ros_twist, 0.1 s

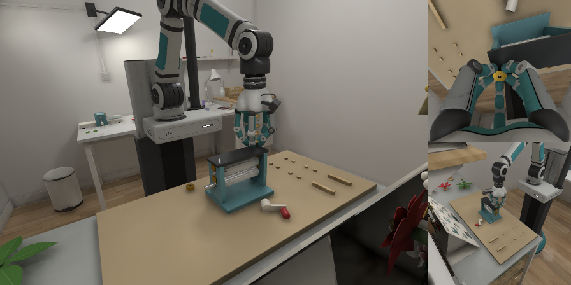R 550 82 162, 0 0 -100, -92 -40 0, 22, tips 0 -20 146, 18 -6 147, 11 16 147, -11 15 147, -18 -6 147. Base. Camera 1000 -302 373, -82 46 -34, 50 86 -6

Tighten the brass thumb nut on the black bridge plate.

twist: {linear: {x: 0.000, y: 0.006, z: 0.001}, angular: {x: -0.02, y: 0.01, z: 1.13}}
gripper: {position: 0.023}
thumb: {thumb_x: 0.000, thumb_y: 0.000, thumb_z: 0.000}
index: {index_x: 0.000, index_y: 0.000, index_z: 0.000}
middle: {middle_x: 0.000, middle_y: 0.000, middle_z: 0.000}
ring: {ring_x: 0.000, ring_y: 0.000, ring_z: 0.000}
little: {little_x: 0.000, little_y: 0.000, little_z: 0.000}
cmd_vel: {linear: {x: 0.000, y: 0.000}, angular: {z: 0.00}}
